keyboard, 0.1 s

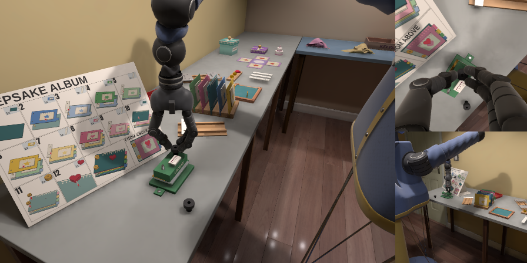R -63 414 589, 1 100 0, 100 -1 8, 13, tips 0 -19 176, 15 15 176, -15 19 178. Base. Camera 509, 1 54 84, 100 -1 0

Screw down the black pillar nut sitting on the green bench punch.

> e10 x3 thumb 0 1 0
